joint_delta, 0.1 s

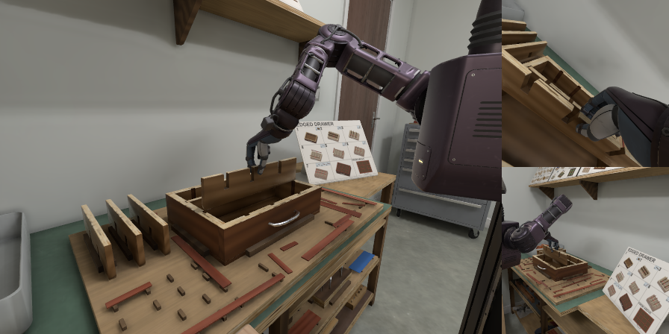R joints 124 5 -124 114 77 -74 130, 465 19 168, 5 -2 -100, 92 -38 5, 7, tips 11 31 104, 20 50 106, 5 51 105, -9 35 47, -18 35 43. Torso joints 599. Base. Camera 225 543 322, 43 -87 -25, -90 -44 0

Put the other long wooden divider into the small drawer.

R497496499497503496502493t502515494i499491497m500493497r500500500l500500500 B500500500
